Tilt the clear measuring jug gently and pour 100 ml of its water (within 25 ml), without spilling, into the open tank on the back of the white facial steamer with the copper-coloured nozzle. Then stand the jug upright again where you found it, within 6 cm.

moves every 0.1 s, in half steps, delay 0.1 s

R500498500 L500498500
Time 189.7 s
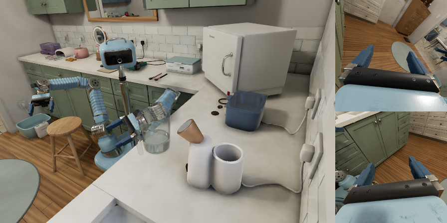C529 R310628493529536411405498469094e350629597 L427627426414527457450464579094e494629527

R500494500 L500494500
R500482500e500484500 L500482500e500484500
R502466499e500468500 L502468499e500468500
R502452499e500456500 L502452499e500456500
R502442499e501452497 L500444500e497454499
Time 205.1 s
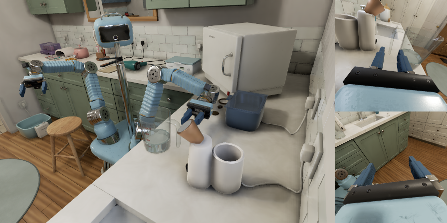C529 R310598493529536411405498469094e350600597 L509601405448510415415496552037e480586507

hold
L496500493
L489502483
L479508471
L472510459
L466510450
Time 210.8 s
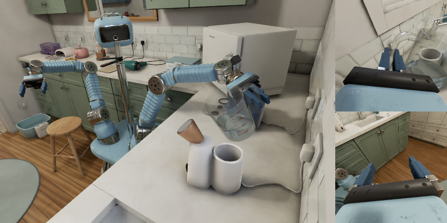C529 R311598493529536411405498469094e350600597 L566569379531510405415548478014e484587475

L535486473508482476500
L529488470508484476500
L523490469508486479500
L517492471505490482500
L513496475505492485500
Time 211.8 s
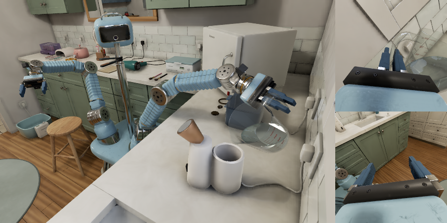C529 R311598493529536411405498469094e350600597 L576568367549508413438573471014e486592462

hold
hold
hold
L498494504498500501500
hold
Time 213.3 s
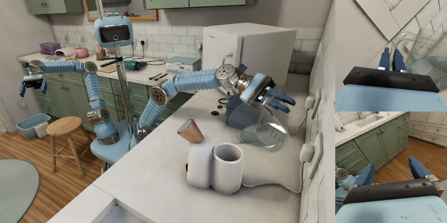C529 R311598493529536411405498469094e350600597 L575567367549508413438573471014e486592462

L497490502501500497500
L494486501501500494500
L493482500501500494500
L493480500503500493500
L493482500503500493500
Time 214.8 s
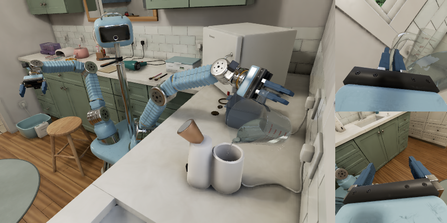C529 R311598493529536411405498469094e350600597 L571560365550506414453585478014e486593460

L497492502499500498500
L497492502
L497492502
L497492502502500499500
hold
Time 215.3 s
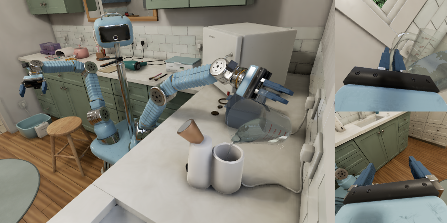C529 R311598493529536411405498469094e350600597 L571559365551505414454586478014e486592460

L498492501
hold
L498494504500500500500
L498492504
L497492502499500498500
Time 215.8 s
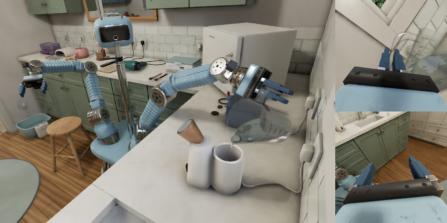C529 R311598493529536411405498469094e350600597 L570559365551506414455587479014e486593460

hold
L497494502
L498492504500500500500
hold
L498492501502500499500
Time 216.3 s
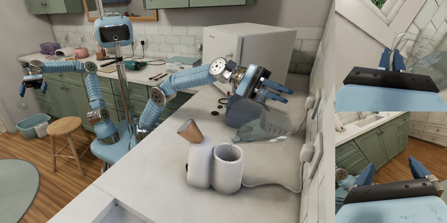C529 R311598493529536411405498469094e350600597 L570558365551505414456587479014e486593460

hold
L497494502
hold
L498492504
hold
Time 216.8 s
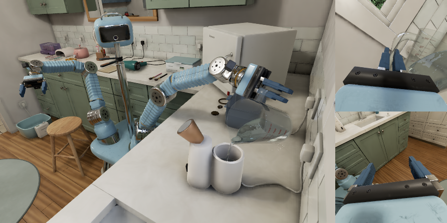C529 R311598493529536411405498469094e350600597 L570558365551505414456588480014e486593460

hold
L499494503499500498500
hold
hold
hold
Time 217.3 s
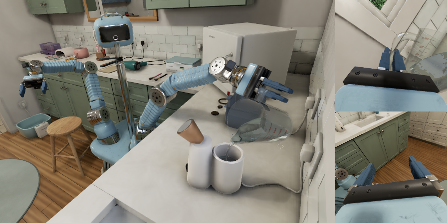C529 R311598493529536411405498469094e350600597 L570558365551505414457588480014e486593460

hold
hold
hold
L497494502
L497494502500500500500
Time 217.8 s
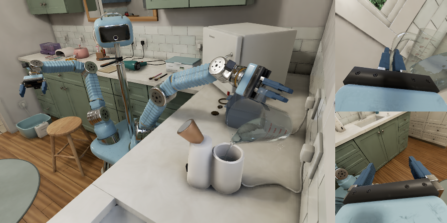C529 R311598493529536411405498469094e350600597 L570558365551505414457588480014e486593460

L497492502
hold
L497494502499500498500
L497494502501500497500
hold
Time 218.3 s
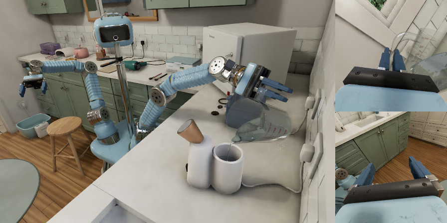C529 R311598493529536411405498469094e350600597 L569557365551504414458589480014e485592460

L499494503
L499492503
L498492501500500500500
hold
L497494502501500497500
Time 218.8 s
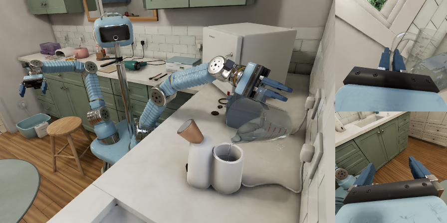C529 R311598493529536411405498469094e350600597 L569557364551505414459589481014e486593459

hold
L497492502
hold
L502496503499500503500
L504500507497500507500
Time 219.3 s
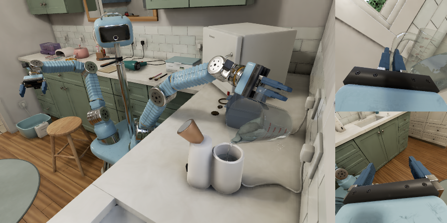C529 R311598493529536411405498469094e350600597 L569557364551505414460590481014e486593459

L507504507495500508500
L507508507494500509500
L510510508495500510500
L510512508496500512500
L511512507496500512500
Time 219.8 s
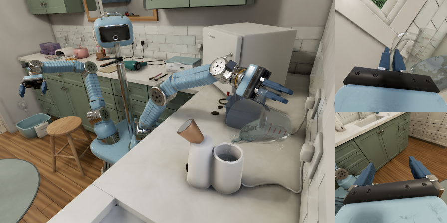C529 R311598493529536411405498469094e350600597 L571560366550505414453585478014e486592461

L513514509494500513500
L513516509493500516500
L510516508492500514500
L506508506496500509500
hold
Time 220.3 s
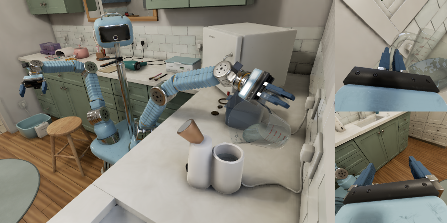C529 R311598493529536411405498469094e350600597 L574564367550506413444579474014e486592462

hold
L499496503498500501500
hold
hold
hold
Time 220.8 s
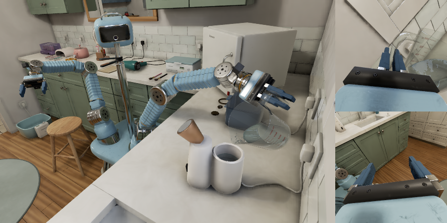C529 R311598493529536411405498469094e350600597 L574565367550507413444578474014e486592462

hold
hold
L495496515497502507500
L492500529495504510500
L485504547491508520500
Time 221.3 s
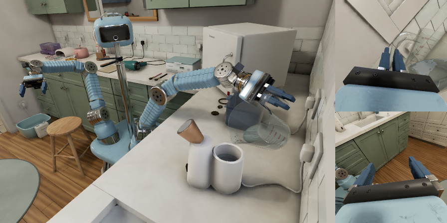C529 R311598493529536411405498469094e350600597 L574565368549507413442577473014e485591465

L478512559490512525500
L467514561489514531500
L461516555489516531500
L456516546491518531500
L451518538493520530500
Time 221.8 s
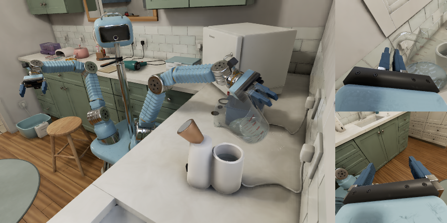C529 R311598493529536411405498469094e350600597 L567569381538508408424560474014e483586482

L444520531493522530500e488492548
L439520524494522528500
L437520516495524527500
L432520512496526528500
L429522507498526527500
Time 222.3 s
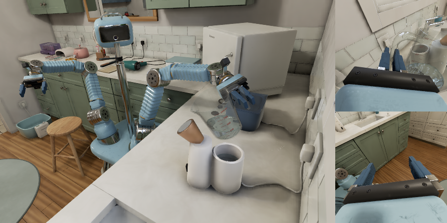C529 R311598493529536411405498469094e350600597 L552575387518509402409539487014e480585494

L424524503500526526500
L420524501502528525500
L416526498502530525500
L415528497502530522500
L413530493504530521500
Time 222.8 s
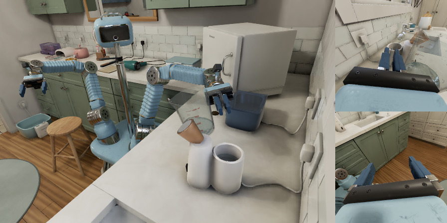C529 R311598493529536411405498469094e350600597 L533581387493510401402519509014e480585501

L410532493504532521500
L408536492506532520500
L411538494506532517500
L414540495508530516500
L423540494506528513500
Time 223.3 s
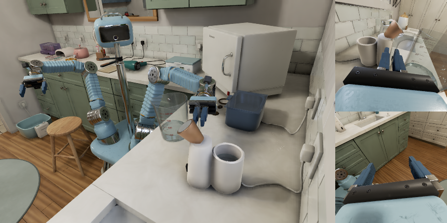C529 R311598493529536411405498469094e350600597 L509592386464510407407502537014e482586503

L433540495505526511500
L444540497505522508500
L456538497504518507500
L468536499502512503500
L482532502
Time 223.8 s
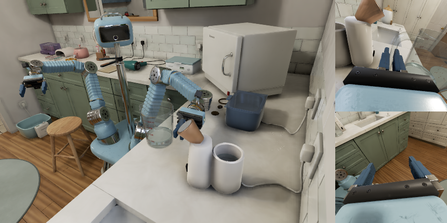C529 R310598493529536411405498469094e350600597 L497601384448510415414496551014e484587501

L492522503
L497512502
hold
hold
L501498502
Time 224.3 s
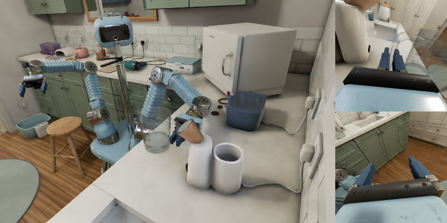C529 R310598493529536411405498469094e350600597 L495606384447510416415496553014e484587501

hold
hold
L501498502500500500522
hold
hold
